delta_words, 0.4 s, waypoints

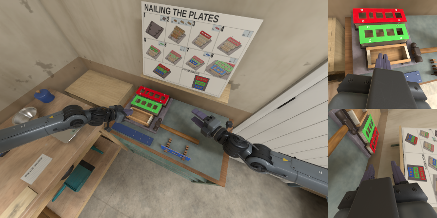R 156 497 273, -56 26 78, -15 -96 21, 50. L -206 594 351, 48 70 53, 75 0 -67, 2. Base. Head 8 58. Camera 728, 0 85 53, 100 0 0

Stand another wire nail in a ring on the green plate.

R right 0 L right 21 away 92 tipaway 1 ccw 4 close 2 B500500500
